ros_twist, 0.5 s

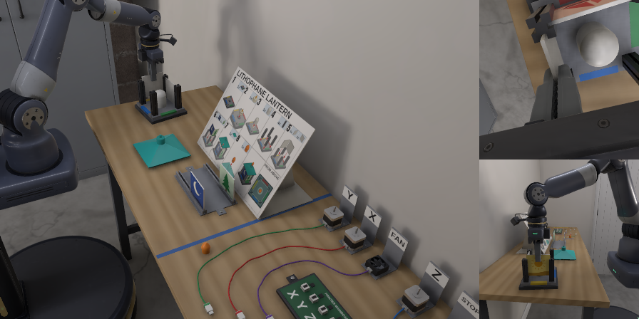R 530 238 122, 0 0 -100, 13 -99 0, 2. Base. Camera 71 -1211 850, 41 69 -59, 88 -48 5

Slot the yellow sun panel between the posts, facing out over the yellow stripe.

twist: {linear: {x: 0.000, y: 0.000, z: -0.042}, angular: {x: 0.00, y: 0.00, z: 0.00}}
gripper: {position: 0.000}
cmd_vel: {linear: {x: 0.000, y: 0.000}, angular: {z: 0.000}}
